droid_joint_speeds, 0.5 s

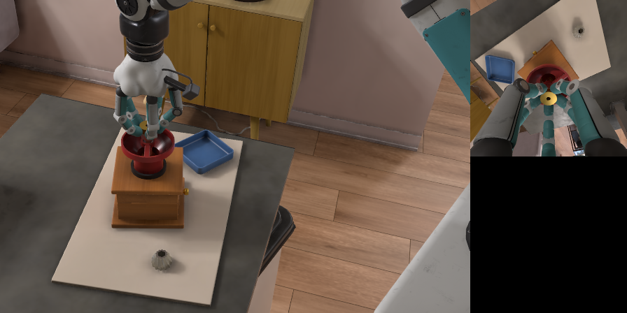R joints -5 42 82 0 56 -33, 683 52 204, 0 0 -100, 79 61 0, 22, tips 0 -19 146, 18 -6 146, 11 15 146, -11 16 146, -19 -6 146. Torso joints 863. Camera 68 660 868, 43 -63 -65, -78 -62 7

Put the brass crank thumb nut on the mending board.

[0.00, -0.01, 0.00, 0.00, 0.01, -1.70, 0.96, 0.000, 0.000, 0.000, 0.000, 0.000, 0.000, 0.000, 0.000, 0.000, 0.000, 0.000, 0.000, 0.000, 0.000, 0.000, 0.000]
